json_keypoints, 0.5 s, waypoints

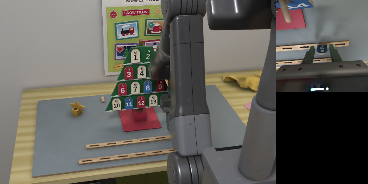R 434 -74 51, -15 0 -99, 0 -100 0, 42. Base. Camera -545 274 838, 83 -17 -53, -19 -98 1
{"arm": {"points": [451.8, -74.2, 169.7, 433.5, -43.5, 51.1, 433.6, -105.1, 51.1]}, "base": [0.0, 0.0, 0.000]}

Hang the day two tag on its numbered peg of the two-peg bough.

{"arm": {"points": [449.9, -74.1, 159.2, 431.3, -63.4, 40.7, 431.3, -85.0, 40.7]}}
